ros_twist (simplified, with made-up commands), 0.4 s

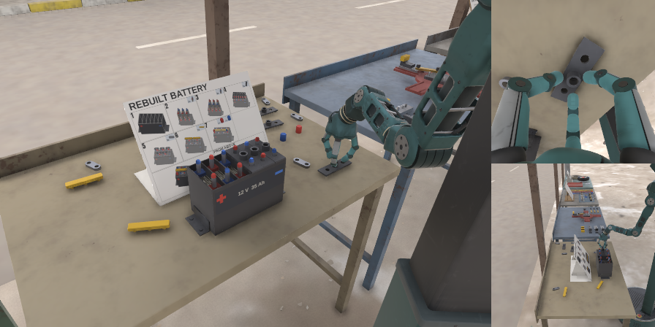R 484 97 41, 0 0 -100, -79 -61 0, 35, tips 0 -26 152, 22 13 153, -22 13 152. Base. Camera -451 352 664, 82 3 -57, 5 -100 1

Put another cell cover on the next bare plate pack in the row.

twist: {linear: {x: 0.001, y: -0.001, z: -0.029}, angular: {x: 0.00, y: 0.00, z: 0.00}}
gripper: {position: 0.035}
thumb: {thumb_x: 0.000, thumb_y: 0.000, thumb_z: 0.000}
index: {index_x: 0.000, index_y: 0.000, index_z: 0.000}
middle: {middle_x: 0.000, middle_y: 0.000, middle_z: 0.000}
cmd_vel: {linear: {x: 0.000, y: 0.000}, angular: {z: 0.000}}
